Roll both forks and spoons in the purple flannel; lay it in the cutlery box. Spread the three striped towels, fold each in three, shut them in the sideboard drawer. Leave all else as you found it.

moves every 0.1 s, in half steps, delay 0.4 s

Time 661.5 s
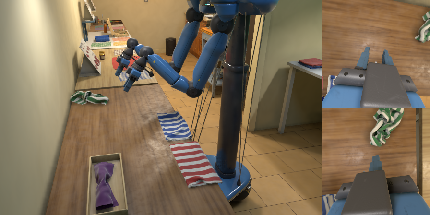C525 R425641674451587497469486594000e520634687 L449637600446584493487500599040e543635593

R489518494514466498500 L503502500499506502500
R491518496514466498500 L503502500500506500500
R492518494514466495500 L503502500502506501500
R490516493515466496500 L503502500500506503500
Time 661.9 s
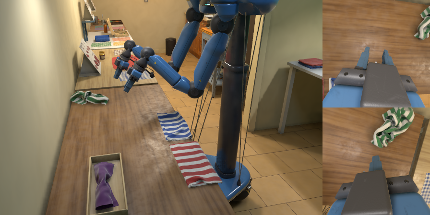C525 R423645673455589494445477580000e518633687 L449637600445584496493500600040e545636592

R489518494517466498500 L502502501499506502500
R491518496517466498500 L502502501500506500500
R491516496517468498500 L503502500500506500500
R490518493517468498500 L501502498500504503500
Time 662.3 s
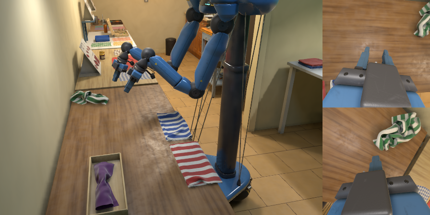C525 R421649671460591492425472560000e515632687 L450638600444583499497500600040e546636591

R490518493517468498500 L501502498500504503500
R489516494517468498500 L503502500500506500500
R489516494517466498500 L502502501500506500500
R490518493517466498500 L500502500500506500500
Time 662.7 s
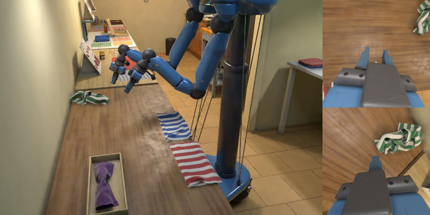C525 R418654670464593495411467531000e512630686 L450638600443582501502500600040e548637591

R489520494517468498500 L501502498500506503500
R486520495517468498500 L503502500500506503500
R488518493517468498500
R488520493517468498500 L503502500500504500500
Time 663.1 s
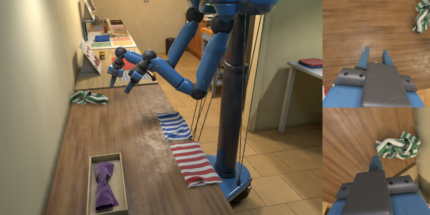C525 R416658669467594498406467502000e509629684 L450639600443582504506500600040e549637590

R485520496517466498500 L503502500500506500500
R484522495517466498500 L501502498499506502500
R484524495517468498500 L501502498500506503500
R481524498518468496500 L504502498502508501500
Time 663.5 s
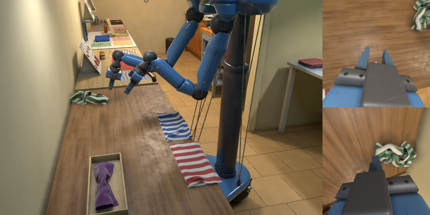C525 R413663667469595502408471474000e506627682 L451640600442581506510500599040e550638590

R478526499518468493500 L506502499502510501500
R476532499518468493500 L506504499500510503500
R471534498516468495500 L507504498500510503500
R472534501518468493500 L507502498500512503500
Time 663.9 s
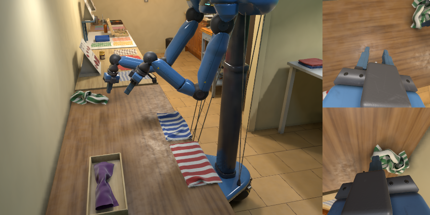C525 R410668666470595506416477451000e504625681 L451640599442581508514500599040e551638589

R476532502518470493500 L504502498500512503500
R486526502511478496500 L503502500500508503500
R494522501507486498500 L503502500500506503500
R498520503 L502502501500506500500
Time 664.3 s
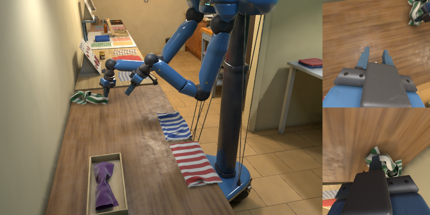C525 R404675666473596512430490429000e497620679 L452641599441580513522500598040e553638588

R496518502
R496516502 L500502500500502500500
R499516502
R499512502 L500500500500502500500
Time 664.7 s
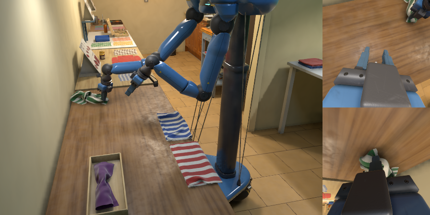C525 R400682667475595517444500417000e491614677 L453642599441579518529500596040e555639587

R499508502 L500500500
R500504500
R502504501
hold
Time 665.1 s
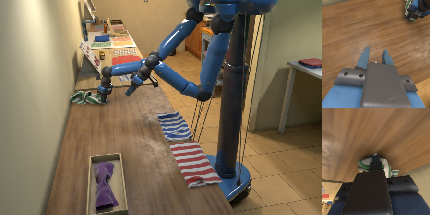C525 R400686667475595517444500417000e490613677 L453642599442579519531500595040e555639587

L500500500500502500500
hold
hold
R502504497
